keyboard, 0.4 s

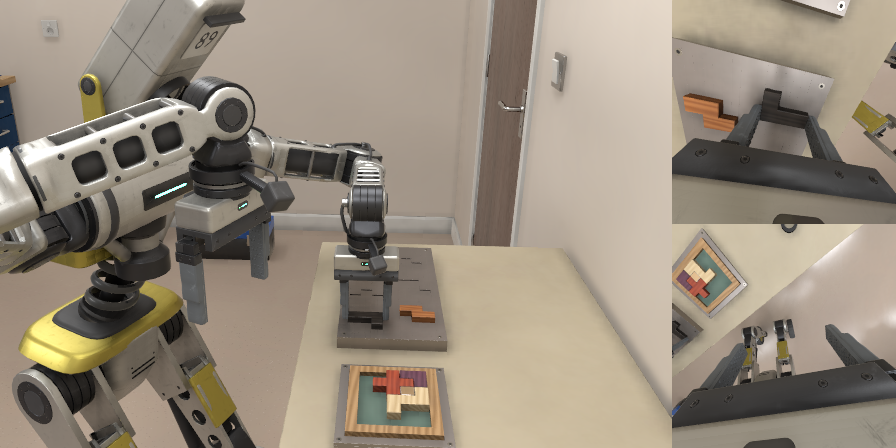R -122 347 659, 0 100 0, -46 0 -89, 110. L 53 581 1016, 0 100 0, -100 0 6, 62. Base. Camera 620, 0 37 93, 100 0 0

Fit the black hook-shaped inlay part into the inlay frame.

L> r27 s6 q3 x9
